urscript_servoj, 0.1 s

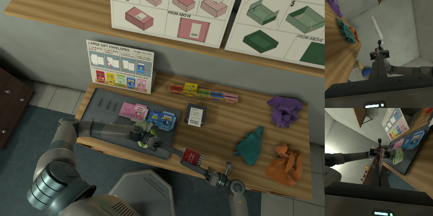R joints 15 39 -39 106 -58 64 -14, 406 -43 189, -22 97 -10, 34 -2 -94, 2. L joints 15 44 -58 112 -23 25 128, 428 -1 195, 22 -97 10, -34 2 94, 0. Torso joints 820. Base. Camera 283 11 1131, 28 21 -93, 62 -79 1
servoj([0.2677, 0.6775, -0.6742, 1.8430, -1.0069, 1.1087, -0.2447]) # right
rq_move(250) # right
servoj([0.2605, 0.7619, -1.0074, 1.9555, -0.3944, 0.4334, 2.2411]) # left
rq_move(255) # left
set_torso([0.820])
set_base([0.000, 0.000, 0.0000])

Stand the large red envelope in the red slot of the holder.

servoj([0.2683, 0.6776, -0.6746, 1.8425, -1.0072, 1.1084, -0.2430]) # right
rq_move(255) # right
servoj([0.2588, 0.7621, -1.0052, 1.9544, -0.3933, 0.4368, 2.2397]) # left
set_base([0.000, 0.000, -0.0292])
